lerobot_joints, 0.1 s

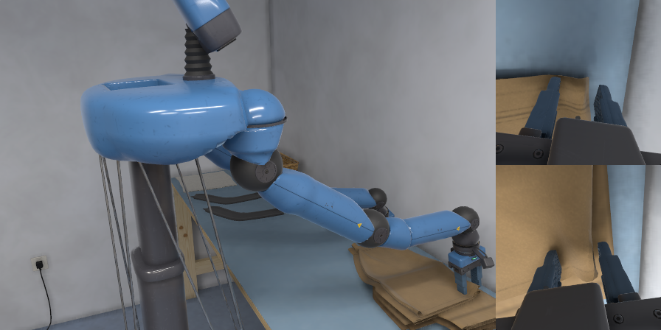R joints 1 49 41 0 -78 -90, 740 -231 58, 20 0 -98, 98 -3 20, 45. L joints -9 48 34 -21 -61 100, 767 180 34, 41 26 -87, 91 -15 39, 42. Torso joints 684. Base. Camera -273 -1050 788, 36 89 -28, 92 -38 -5
{"right_j1.pos": 1.4, "right_j2.pos": 48.9, "right_j3.pos": 40.6, "right_j4.pos": 0.1, "right_j5.pos": -77.9, "right_j6.pos": -89.9, "right_grip.pos": 48, "left_j1.pos": -8.9, "left_j2.pos": 47.7, "left_j3.pos": 34.2, "left_j4.pos": -21.3, "left_j5.pos": -60.7, "left_j6.pos": 100.4, "left_grip.pos": 44, "t1.pos": 683.9, "forward.pos": 0.0, "left.pos": 0.0, "turn_left.pos": 0.0}

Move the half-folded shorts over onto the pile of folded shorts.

{"right_j1.pos": 1.4, "right_j2.pos": 49.3, "right_j3.pos": 41.3, "right_j4.pos": 0.1, "right_j5.pos": -79.1, "right_j6.pos": -89.9, "right_grip.pos": 53, "left_j1.pos": -8.7, "left_j2.pos": 47.1, "left_j3.pos": 36.9, "left_j4.pos": -20.4, "left_j5.pos": -62.5, "left_j6.pos": 99.6, "left_grip.pos": 51, "t1.pos": 683.8, "forward.pos": -0.1, "left.pos": 0.1, "turn_left.pos": 0.0}
